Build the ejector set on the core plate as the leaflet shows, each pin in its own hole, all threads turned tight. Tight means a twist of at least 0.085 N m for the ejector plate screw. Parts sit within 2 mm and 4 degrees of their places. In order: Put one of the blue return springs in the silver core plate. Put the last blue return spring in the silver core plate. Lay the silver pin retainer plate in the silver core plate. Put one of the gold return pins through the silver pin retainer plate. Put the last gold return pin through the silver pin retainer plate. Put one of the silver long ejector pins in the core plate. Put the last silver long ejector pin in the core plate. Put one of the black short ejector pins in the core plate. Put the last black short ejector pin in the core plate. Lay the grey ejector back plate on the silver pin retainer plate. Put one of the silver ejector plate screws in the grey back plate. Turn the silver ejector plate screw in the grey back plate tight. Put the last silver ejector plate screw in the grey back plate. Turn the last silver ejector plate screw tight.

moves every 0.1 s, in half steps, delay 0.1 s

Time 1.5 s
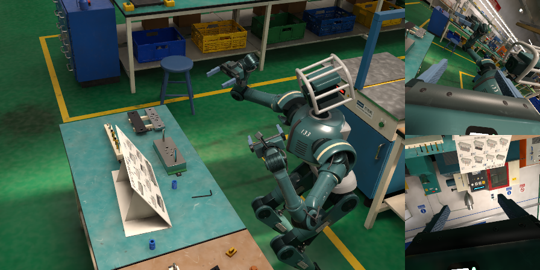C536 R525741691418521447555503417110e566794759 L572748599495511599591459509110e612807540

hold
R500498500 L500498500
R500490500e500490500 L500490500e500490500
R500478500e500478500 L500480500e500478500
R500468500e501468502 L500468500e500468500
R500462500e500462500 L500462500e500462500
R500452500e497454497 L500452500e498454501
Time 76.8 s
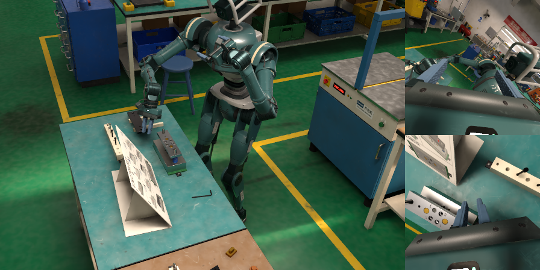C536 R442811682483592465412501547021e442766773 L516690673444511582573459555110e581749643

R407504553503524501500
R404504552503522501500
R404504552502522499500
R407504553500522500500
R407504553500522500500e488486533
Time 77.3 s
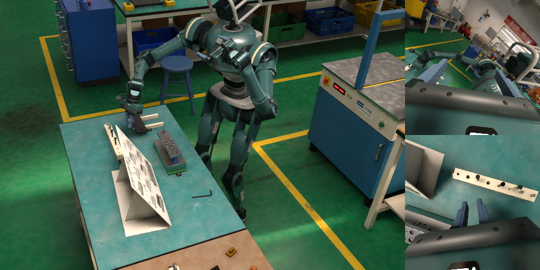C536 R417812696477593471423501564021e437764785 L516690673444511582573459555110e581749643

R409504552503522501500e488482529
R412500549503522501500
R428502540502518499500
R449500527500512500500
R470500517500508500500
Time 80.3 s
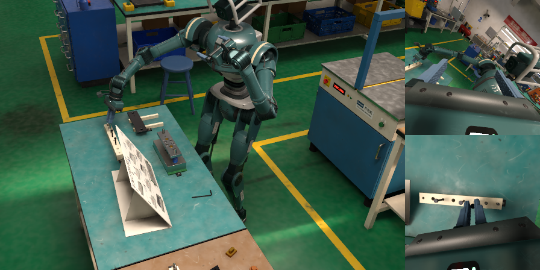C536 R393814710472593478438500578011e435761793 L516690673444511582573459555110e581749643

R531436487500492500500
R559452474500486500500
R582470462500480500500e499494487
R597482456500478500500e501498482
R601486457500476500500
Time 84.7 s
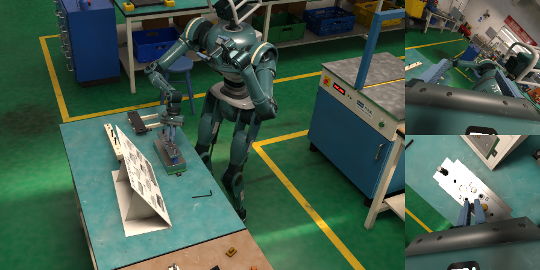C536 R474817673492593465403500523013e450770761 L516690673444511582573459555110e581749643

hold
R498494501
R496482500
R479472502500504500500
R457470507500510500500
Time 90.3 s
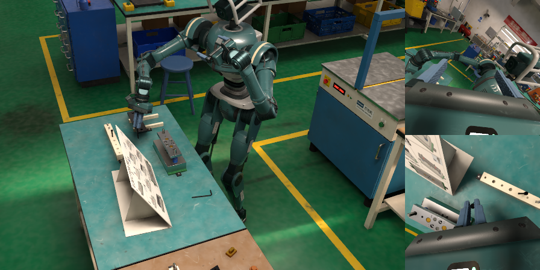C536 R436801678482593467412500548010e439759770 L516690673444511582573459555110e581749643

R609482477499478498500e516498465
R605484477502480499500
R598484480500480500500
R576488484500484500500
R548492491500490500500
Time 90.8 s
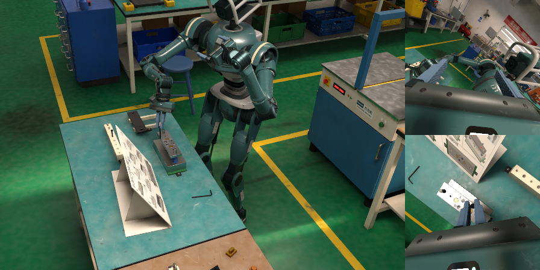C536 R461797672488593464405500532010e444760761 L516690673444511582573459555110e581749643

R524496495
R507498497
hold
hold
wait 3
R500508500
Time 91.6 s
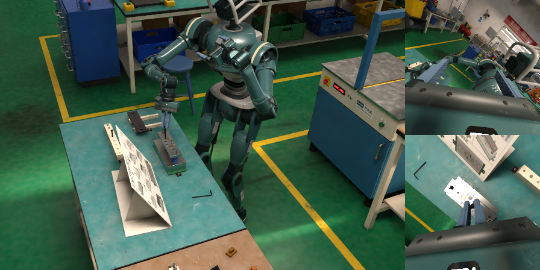C536 R468795671490593464404500528010e446760758 L516690673444511582573459555110e581749643

R500518500
R500526500
R500530500
R500538500
R500544500
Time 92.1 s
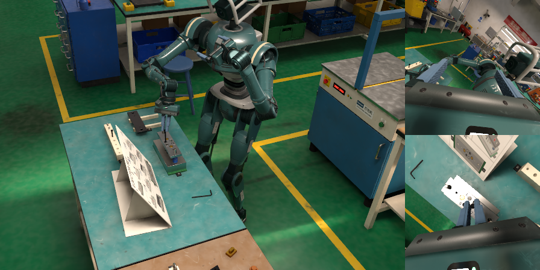C536 R468801671490593464404500528010e447762759 L516690673444511582573459555110e581749643

R500550500
R500554500
R500548500
R500538500
R500524500
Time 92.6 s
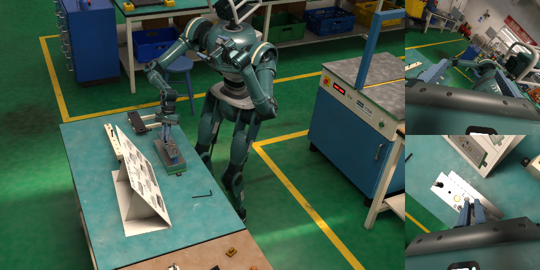C536 R468814671490593464404500528010e449768761 L516690673444511582573459555110e581749643

R500516500
hold
R500500500
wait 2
R500500500502500499511
hold
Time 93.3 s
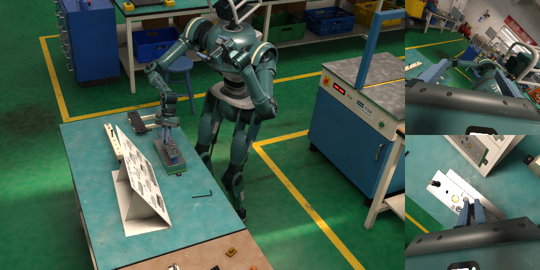C536 R468817671490593464404500528011e450769761 L516690673444511582573459555110e581749643

R500500500500500500500
hold
R498494501
R496484502e491486499
R485474506500504500500
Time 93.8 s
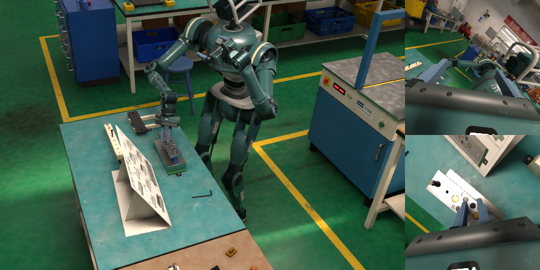C536 R468816671490593464404500528022e449769761 L516690673444511582573459555110e581749643

R465470514500508500500
R439476525500514500500
R417490536500518500500
R406502540500520500500
R403504542500522500500
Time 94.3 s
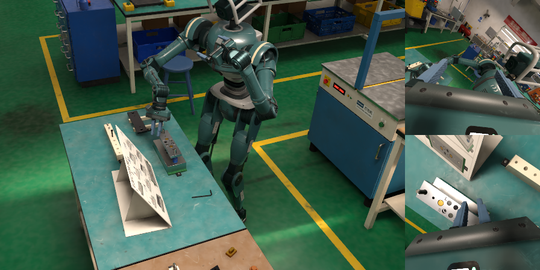C536 R453811677486593466408500538022e444765767 L516690673444511582573459555110e581749643

R401504543500522500500
R401504543500522500500
R400504541500524500500e479486539
R403504542500524500500
R401504543500522500500
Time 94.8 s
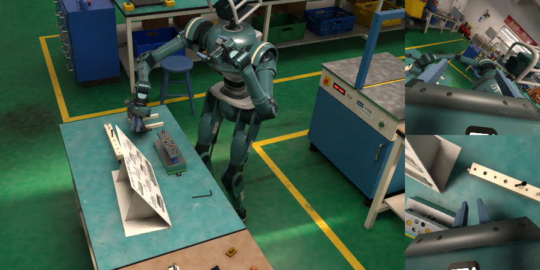C536 R427812688479593469417500556022e438764779 L516690673444511582573459555110e581749643

R401504543500522500500
R403504542500522500500
R408504540500520500500
R422502532501518502500
R444500523501514502500
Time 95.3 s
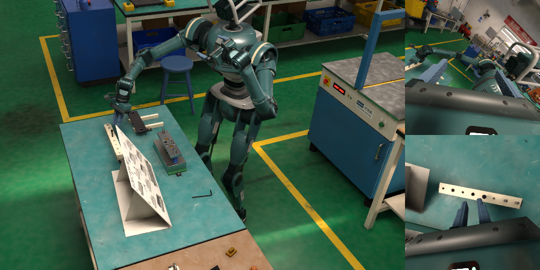C536 R402813699474593474430501571022e435761786 L516690673444511582573459555110e581749643

R469500513
R488500507500502500500
hold
hold
hold
hold
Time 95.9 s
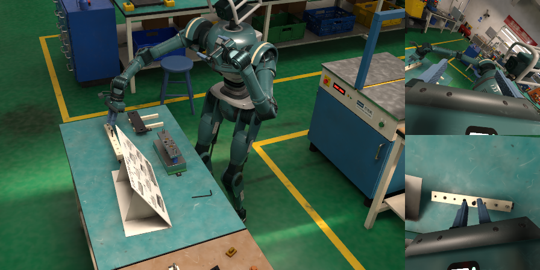C536 R397813702473593475433500574022e435760787 L516690673444511582573459555110e581749643

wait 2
R499514498
R501526497
R502542499
R503546501e506510498
R501540502
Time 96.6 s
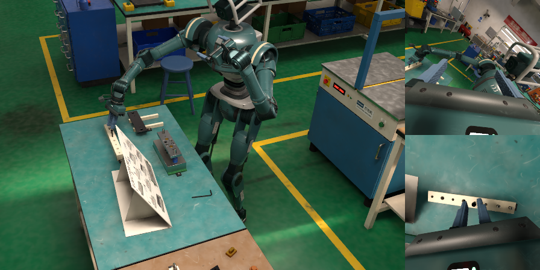C536 R397818701473593475433500574022e436762786 L516690673444511582573459555110e581749643

R500520500
R500508500
hold
hold
R500500500500500500479
hold
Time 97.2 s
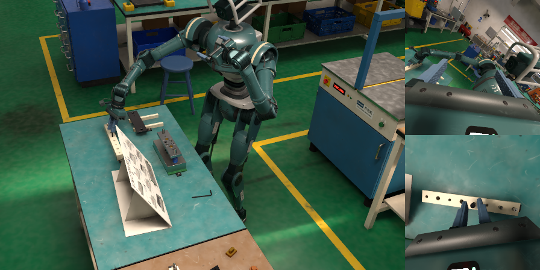C536 R397823702473593475433500574022e437763785 L516690673444511582573459555110e581749643

hold
hold
hold
hold
R500490500
R500478500
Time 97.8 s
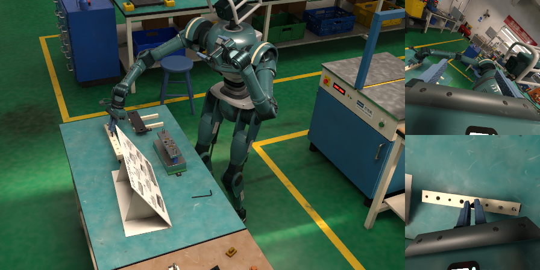C536 R397823702473593475433500574010e437763785 L516690673444511582573459555110e581749643

R500456500
R502440499
R513432495500498500500
R530436488500494500500
R556452477500486500500
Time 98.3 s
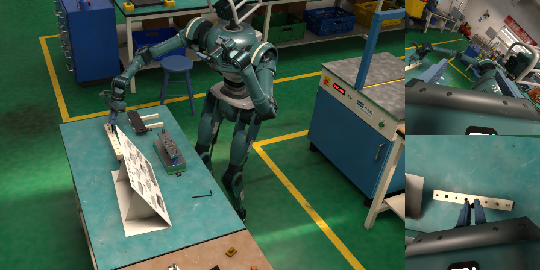C536 R399810701473593475432500574010e435760787 L516690673444511582573459555110e581749643

R580468468502482499500
R594480460502478499500
R599486457500478500500e506500472
R602488459499478498500
R602488459499476498500
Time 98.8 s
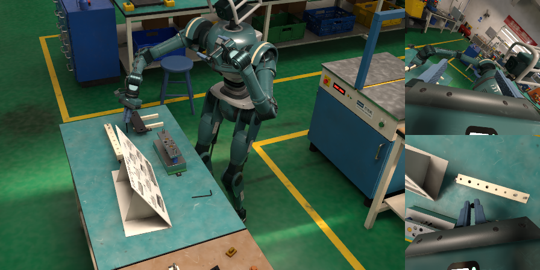C536 R421803692477593471421500561010e435759783 L516690673444511582573459555110e581749643

R602488459500476500500
R601488457500476500500
R600486459500478500500
R602486459499478498500
R600486459499478498500e521496446
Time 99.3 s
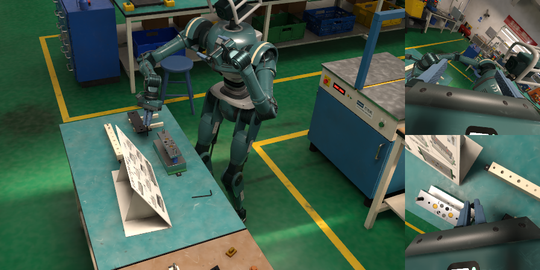C536 R448799680484593467410500543010e439760772 L516690673444511582573459555110e581749643

R600486459500476500500
R596486461500476500500
R591488463500480500500
R569492472500484500500
R544496482500490500500
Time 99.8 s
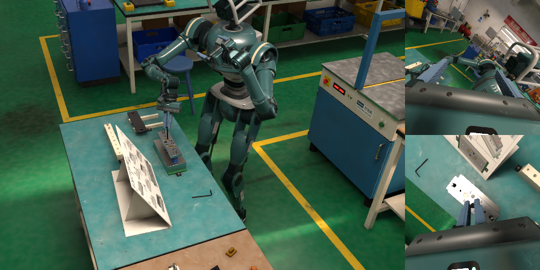C536 R470796671491593464403500526010e446760758 L516690673444511582573459555110e581749643

R522498491
R507498497499498498500
hold
hold
hold
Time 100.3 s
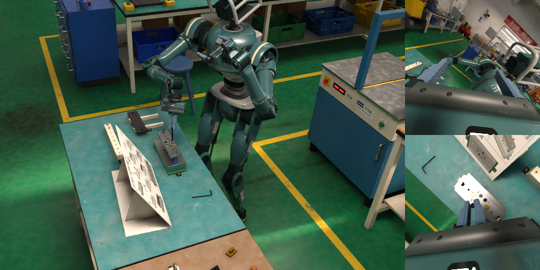C536 R476795668493593464402501521010e449760754 L516690673444511582573459555110e581749643

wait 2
R500508500
R500518500
R500526500501500502500
R500530500
R502538499
R500544500
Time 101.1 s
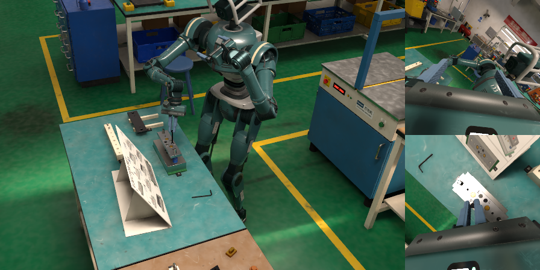C536 R476800668493593464402500521010e449762755 L516690673444511582573459555110e581749643

R500552500
R500554500
R500548500
R500536500
R500524500
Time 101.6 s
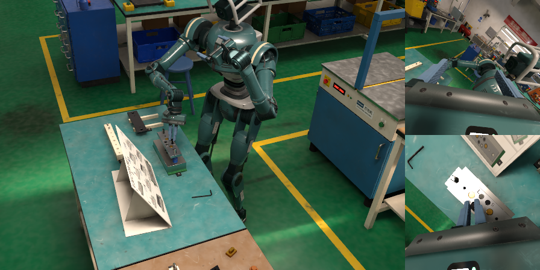C536 R477813668493593464402500521010e451767757 L516690673444511582573459555110e581749643

R500514500e500498500
hold
hold
hold
R499500498500500500511
hold
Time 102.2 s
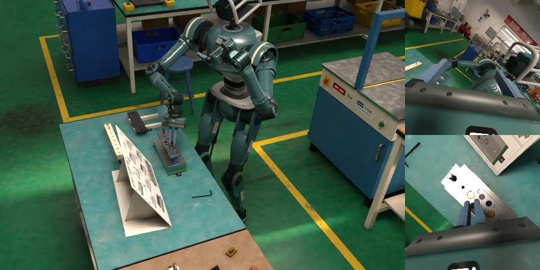C536 R476817668493593464402500521010e452768757 L516690673444511582573459555110e581749643

hold
hold
hold
R500500500
hold
hold
